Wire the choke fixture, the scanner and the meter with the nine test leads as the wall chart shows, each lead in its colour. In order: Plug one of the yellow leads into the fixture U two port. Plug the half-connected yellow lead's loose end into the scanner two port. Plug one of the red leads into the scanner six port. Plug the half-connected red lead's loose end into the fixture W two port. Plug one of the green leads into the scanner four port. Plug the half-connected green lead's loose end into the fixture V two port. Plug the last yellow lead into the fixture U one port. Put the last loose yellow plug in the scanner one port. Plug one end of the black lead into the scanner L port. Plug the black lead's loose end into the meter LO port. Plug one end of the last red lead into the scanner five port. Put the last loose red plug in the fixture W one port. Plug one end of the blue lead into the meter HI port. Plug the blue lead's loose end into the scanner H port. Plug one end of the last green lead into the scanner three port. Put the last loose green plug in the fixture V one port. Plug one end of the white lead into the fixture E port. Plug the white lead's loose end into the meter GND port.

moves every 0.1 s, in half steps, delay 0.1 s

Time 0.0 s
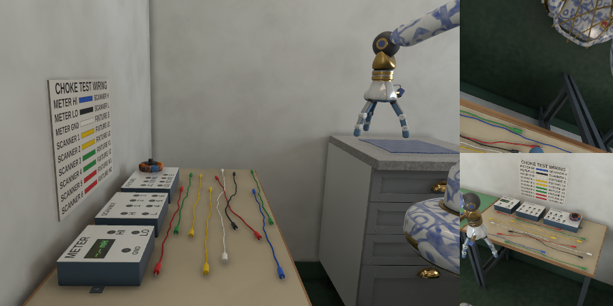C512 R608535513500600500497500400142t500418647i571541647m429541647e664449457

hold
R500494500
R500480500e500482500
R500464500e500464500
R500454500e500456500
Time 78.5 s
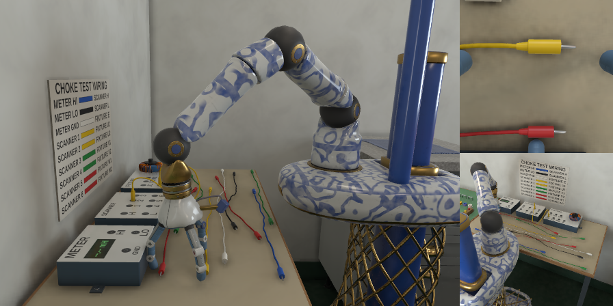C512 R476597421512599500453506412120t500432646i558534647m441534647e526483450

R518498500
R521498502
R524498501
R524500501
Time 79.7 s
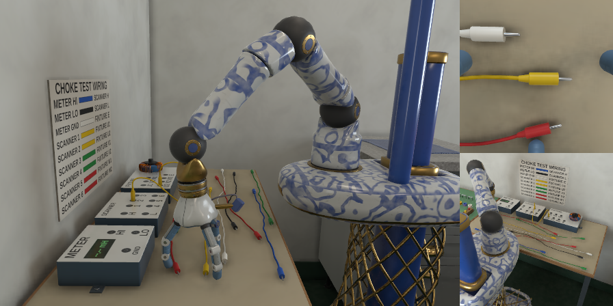C512 R483595421512599500453506412120t500432646i558534647m441534647e531478450

R498478499
R500482500
R502490501
hold
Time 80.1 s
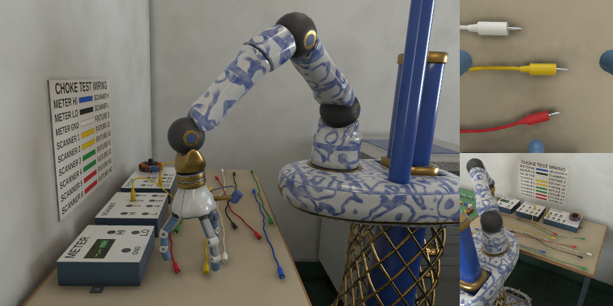C512 R483591421512599500453506412120t500432646i558534647m441534647e531476450

R500498500
hold
hold
R490500502t500502500i497499500m503498500
R480502504500502500500t500508500i493496500m508496500
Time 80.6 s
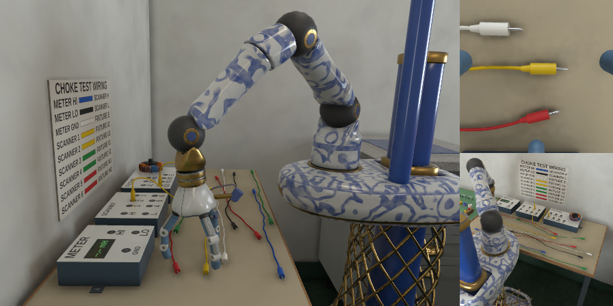C512 R482590421512599500453506412119t500432646i558533647m441534647e531476450

R472504506502512501500t500511500i490494500m511494500
R470502505504526502500t500510500i490494500m511494500
R480500504505550503500t500507500i490494500m511494500
R492500503506570505500t500505500i489494500m511494500
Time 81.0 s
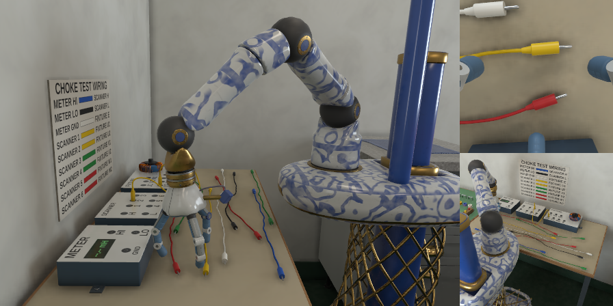C512 R477591422512599500435508424093t500444646i547527647m453527646e529479450

R497500501508580506500t500505501i489494498m510494498e523506476
R497500501508582506500t500506500i490494493m510494493
R496500500506582505500t500508500i490494489m510494489
R496500503506584505500t500509498i489494488m511493488
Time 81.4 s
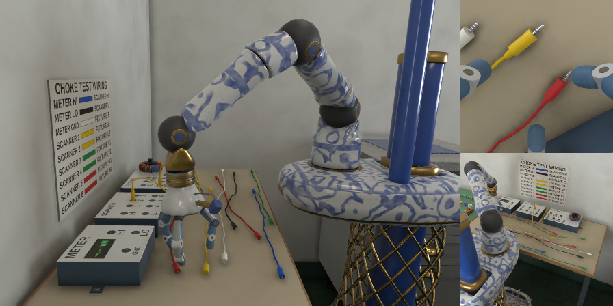C512 R476591422508600501403508477068t500451646i533519640m467519640e533481445

R497500501505584507500t500512493i490494492m510494492
R497498501505584507500t500512489i496498496m504498496
R497498501504582506500t500512488i497498499m503499499e522514478
R497500501504582506500t500510493i498499500m502499500
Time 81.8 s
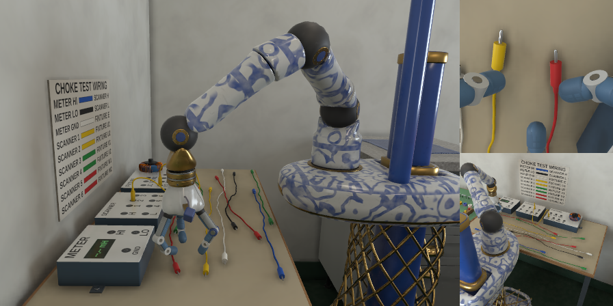C512 R475591423505600501409504540045t500466636i525515633m475515633e538483441

R497500501504584506500t500505500i497498499m503498499
R497500501502582505500i491495495m509494495
R497500501501582507500t500496502i499500500m500499500
R497500501501578507500t500500497i502501501m498501501
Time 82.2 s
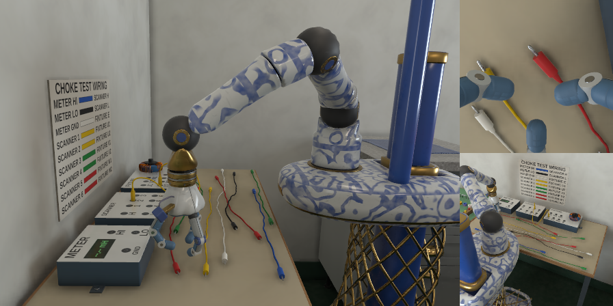C512 R474591423502600501451500587033t500470636i519511630m481511630e542485437

R497500501500566504500t500503497
R496500500501550503500e511516488
R487500503501528503500
R483500503499510502500
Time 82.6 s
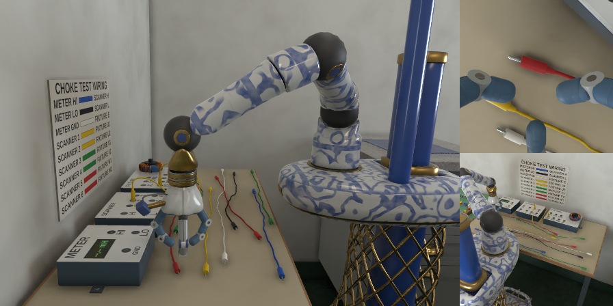C512 R473591423500600502487498599038t500473633i523513632m477513632e543488435

R489502504
R496500503
hold
hold
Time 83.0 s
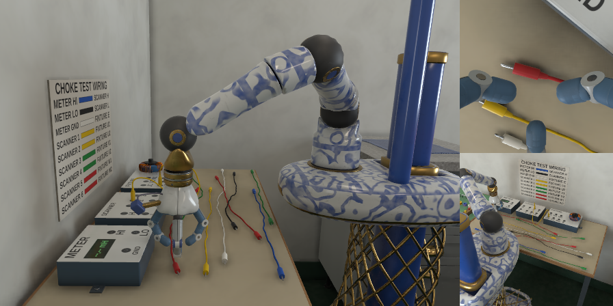C512 R471592423500600501488499599038t500473633i523513632m477513632e542489435

R500500500
R501504498502498501500
R502508496
R500508496501500503500
R500508496
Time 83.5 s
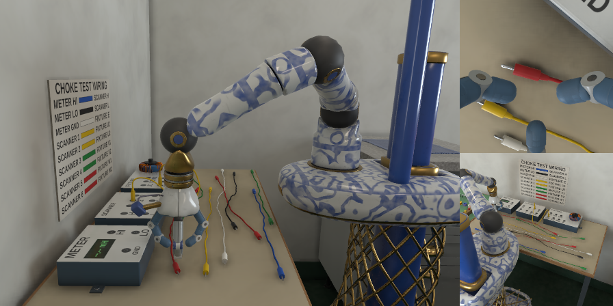C512 R471593423499600502487498599038t500473633i523513632m477513632e543490435

R502508496501498503500
R502510496
R501510498
R501508498501498503500
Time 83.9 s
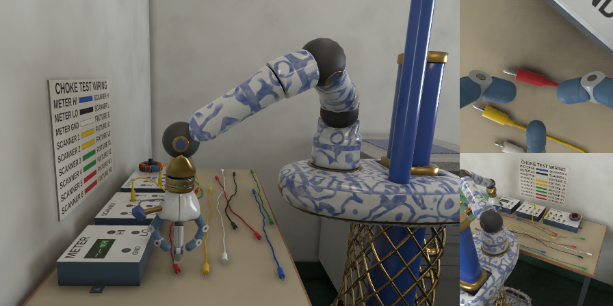C512 R472595422498600503487497599038t500473633i523513632m477513632e543491434

R502508496
R502508496
R500508496501500503500
R500508496
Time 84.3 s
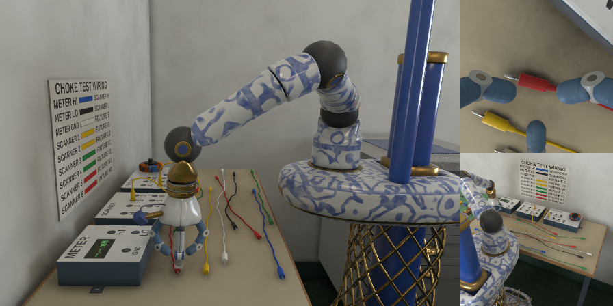C512 R472597421496600503486496599038t500473633i523514632m477513632e544492433

R501510498499498502500
R500510500
R500510500500500500500
R500510500
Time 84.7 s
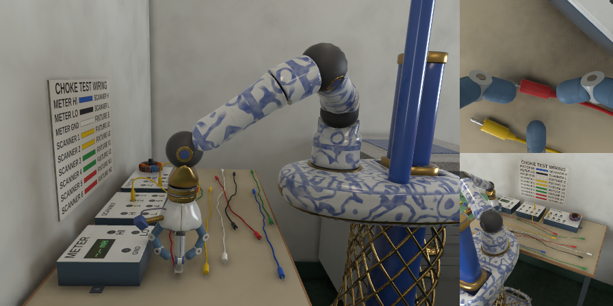C512 R472599421495600503485496599038t500473633i523513632m477513632e544494433

R500510500
R500510500
R500510500
R500510500
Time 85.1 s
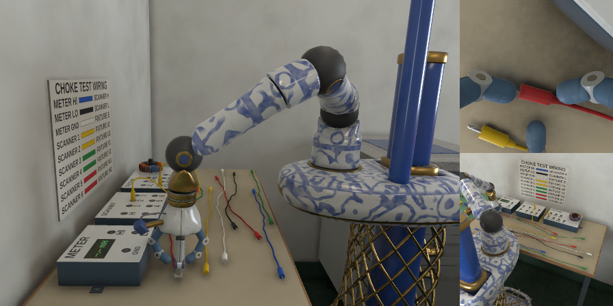C512 R472601421495600503485496599038t500473633i523513632m477513632e543495433

R500512500
R499498502
Rt500498502
hold
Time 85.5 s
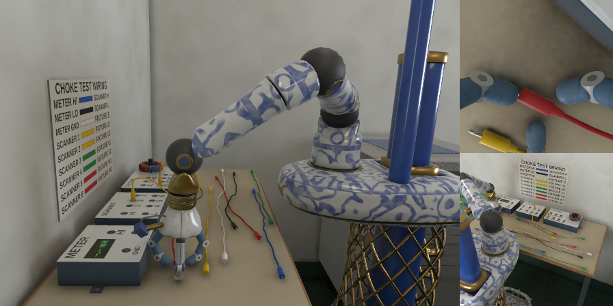C512 R472602421495600503485496599038t500474632i523513632m477513632e543495433

Rt500499501
hold
hold
R499506502496498496500t500503500i498499500m502499500
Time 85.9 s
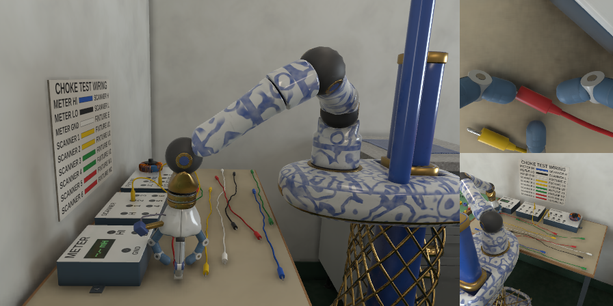C512 R472602421495600503485496599038t500473633i523513632m477513632e543495433

R497508501490494493500t500505500i496498500m504498500
R497508501492492494500
R498508504495492493500i496498500m504498500
R498510504494494495500t500502501i496498500m504498500
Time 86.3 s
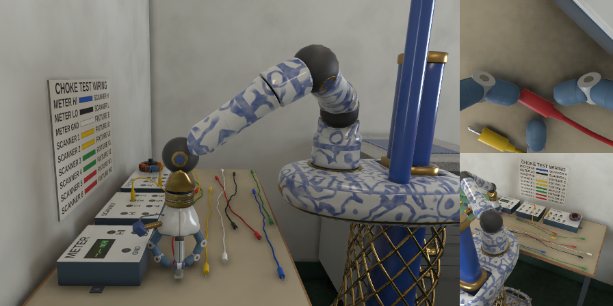C512 R471602420499600497481502598031t500477632i520512632m480512632e538494435

R498510504493494496500t500497501i496498500m504498500
Ri496497500m504498500
Ri496497500m504498500
Ri496497500m504498500
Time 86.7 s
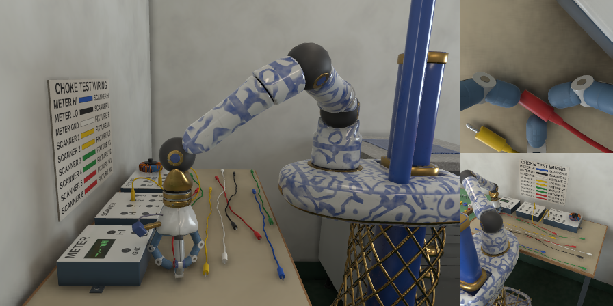C512 R471603420501600493477507597025t500476630i516509632m484509632e537493437

Ri496498500m504497500
Ri499500500m504497500
Ri501501500m504497500
R499496502t500500502i499499499m500500499
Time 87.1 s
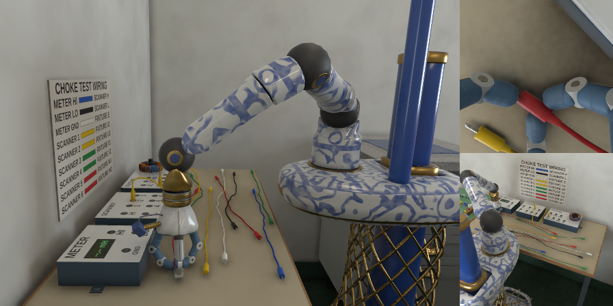C512 R471603420501600493478507597020t500475630i513508633m488507633e536493437

R501486503i498499499m500500499
R502478501t500501501
R500478500
R500486500
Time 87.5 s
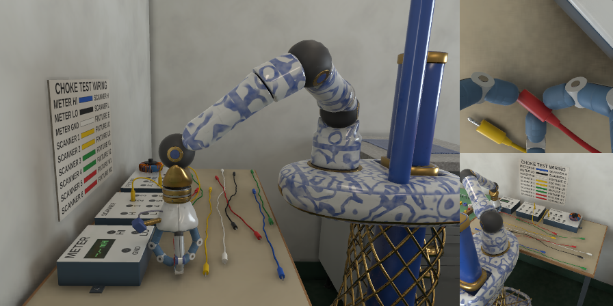C512 R471599421501600494478507597020t500475632i513507633m488507632e537490437

hold
hold
hold
hold
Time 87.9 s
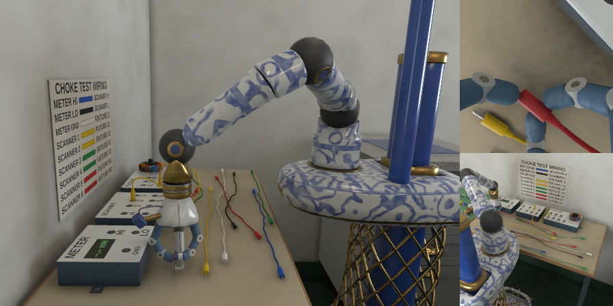C512 R471598421501600494478506597020t500475632i513507633m488507632e538490437

R500496500t500505498i493496496m506497496
R500492500t500511494i485491489m515492489
R500490500t500517489i478487480m522488480
R500490500t500516490i478488479m522489479
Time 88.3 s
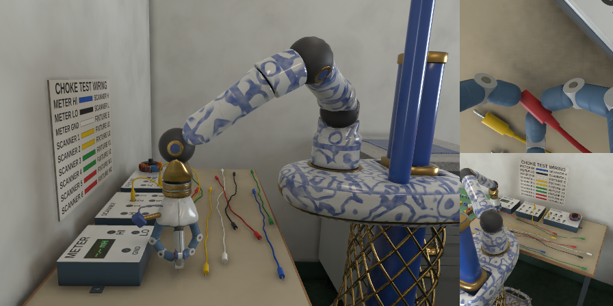C512 R471597420501600494478507597013t500479631i511505631m490504631e538489437

R500490500i479490481m521490481
R500490500i480491483m520492483
R502492501i482492486m518493487
R502492501
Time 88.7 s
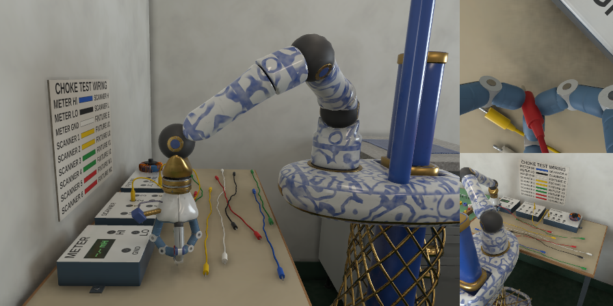C512 R471595420501600494478506597008t500481631i508503628m492502628e538488438

hold
hold
hold
R499490506
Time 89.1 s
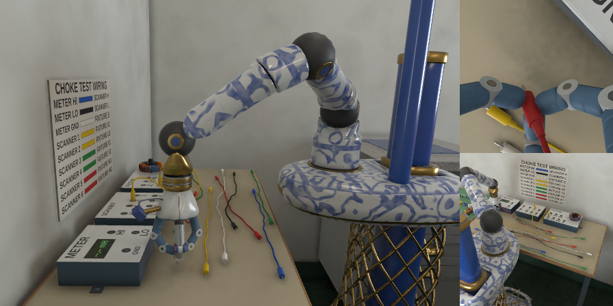C512 R471594420501600494477506597008t500481631i508503629m492502628e539488438

R499478515t500511491i484494489m515495490
R497462528t500510492i486496491m513496492
R496446538t500508493i488497492m511497494
R495428549503500499500t500507495i492495494m508497495e513456518
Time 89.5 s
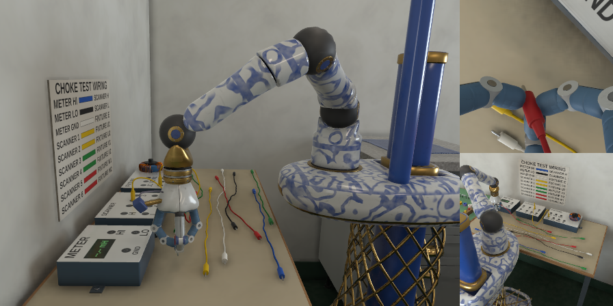C512 R471588425501600494477507597006t500482630i506505629m494504629e540481441

R494418555507500499500t500506496i493495495m507497496
R494414560511502501500t500505496i494495495
R491416563511502501500m506497497
R487424570511500501500i495496496
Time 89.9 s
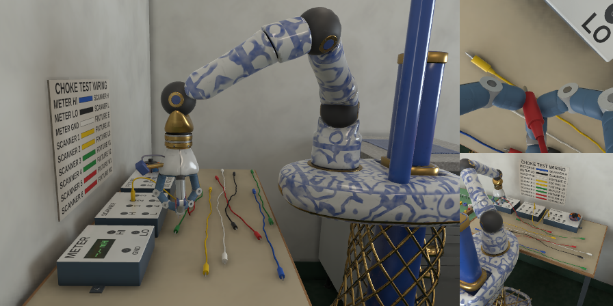C512 R469570437500600498478502598006t500481630i506505629m494504629e544471446

R482434576513500500500m505498497
R474444583515502501500t500510495i491494495m509496496
R467456588514502503500e485496512
R460472592514500503500
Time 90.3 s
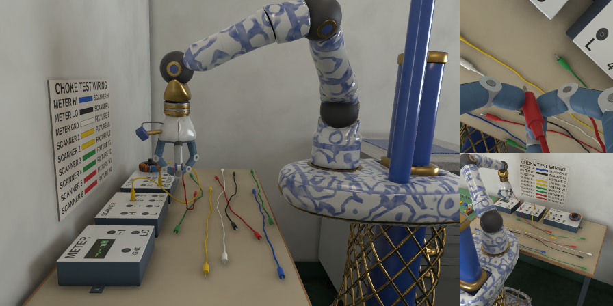C512 R465556455499600507479493597006t500481631i506505630m494504630e542466451

R459486591517500502500
R455494594517502502500i492493494m508495495
R456496592514502503500
R455502594513500505500
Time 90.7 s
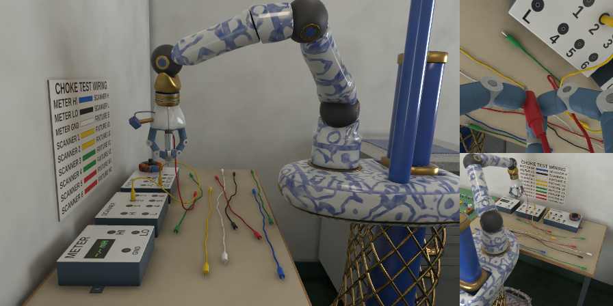C512 R455553476498598518479482596006t500482631i506505631m494503630e534469454

R456508592513500505500
R458524588512500504500
R460542580512500504500e453542512
R469566561512500504500
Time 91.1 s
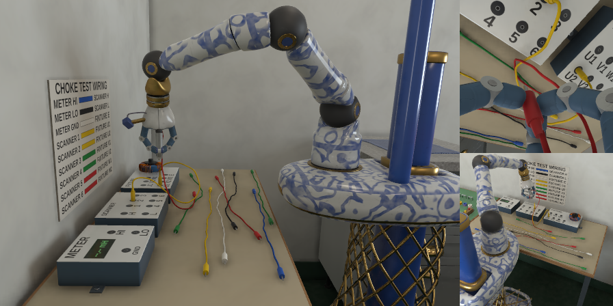C512 R446557496496596527480473594006t500482631i506505631m494503631e523475459

R480584539510500503500
R491586518505500503500
R496572503
R501550498
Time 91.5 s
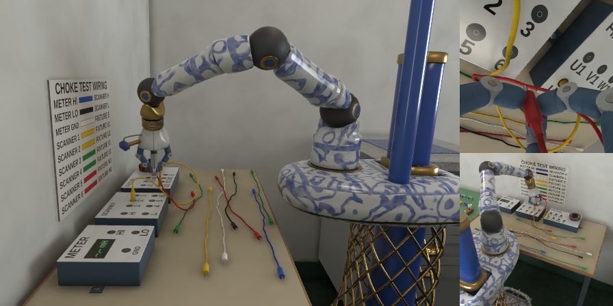C512 R442575504495595532481468593006t500482631i506504631m494503631e517485458

R500530500t500510495i489493491m511494492
R500514500
R501504498
hold
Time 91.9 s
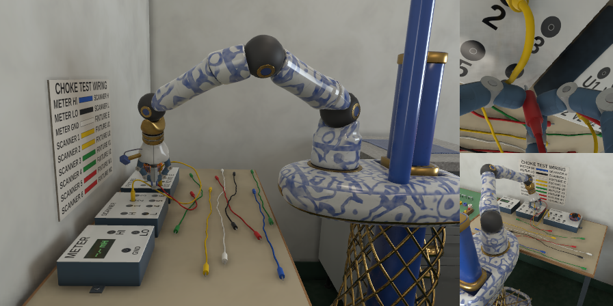C512 R442581504494595532481468593006t500482632i506505631m494503631e516487458

hold
hold
hold
hold
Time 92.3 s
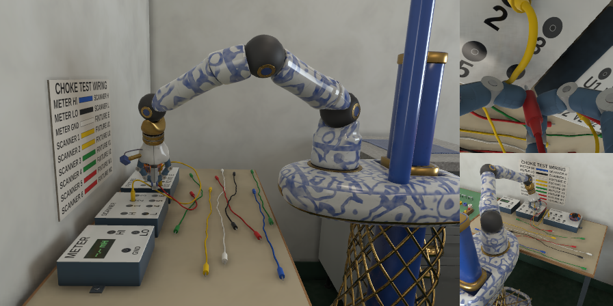C512 R442581504494595532481468593006t500482632i506505631m494503631e516487458

hold
hold
hold
hold
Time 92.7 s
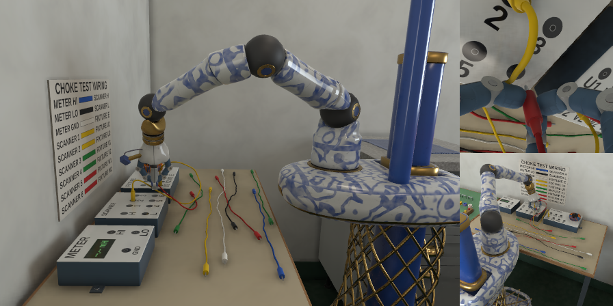C512 R442581504494595532481468593006t500482632i506505631m494503631e516487458

R500504500497500501500
R501508498495500502500
R501510498493500501500
R501510498491498500500
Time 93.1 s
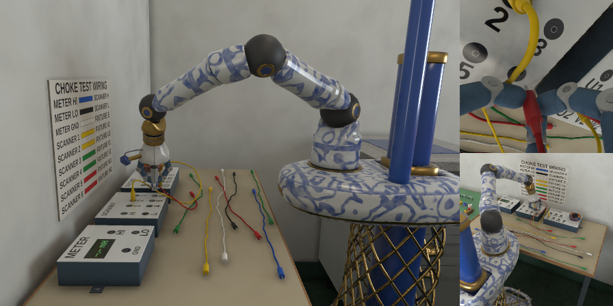C512 R442582503494595529481470593006t500482632i506505631m494503631e515486459

R500510500493498501500
R502508501493500501500
R504508497493500501500
R501510498494500499500
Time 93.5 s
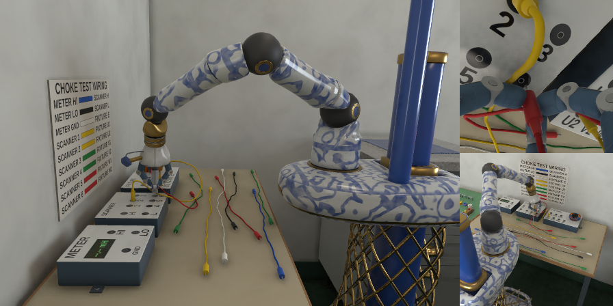C512 R442584503493597524481475595006t500482632i506505631m494503631e514485462

R500510500496500500500
R500508500
R500506500
R500508500
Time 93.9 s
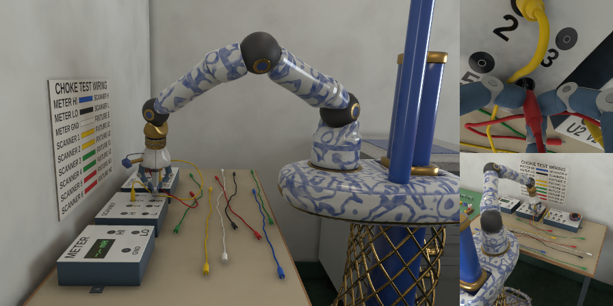C512 R442586503493597521481478596006t500482632i506505631m494503631e514485463

R500510500
R500510500
R500512500
R500514500
